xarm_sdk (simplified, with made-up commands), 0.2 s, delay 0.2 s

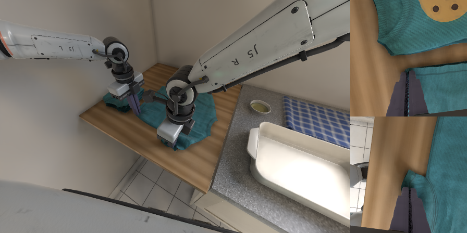R 351 69 16, 4 13 -99, 95 -30 0, 2. L 478 263 15, 0 0 -100, 95 -31 0, 3. Base. Head 12 49. Camera 146 15 403, 65 13 -75, 20 -98 0
right.set_servo_cartesian([351.3, 69.3, 15.8, -179.8, -7.9, 72.4])
right.set_gripper_position(15)
left.set_servo_cartesian([477.9, 263.2, 14.6, 179.8, -0.1, 71.8])
left.set_gripper_position(21)
base.move(0.0, 0.0, 0.0)
head.move(11.6, 48.7)

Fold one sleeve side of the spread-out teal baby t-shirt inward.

right.set_servo_cartesian([354.1, 68.0, 22.3, -179.9, -7.8, 72.4])
right.set_gripper_position(21)
left.set_servo_cartesian([480.0, 262.5, 17.8, 179.8, -0.1, 71.8])
left.set_gripper_position(20)
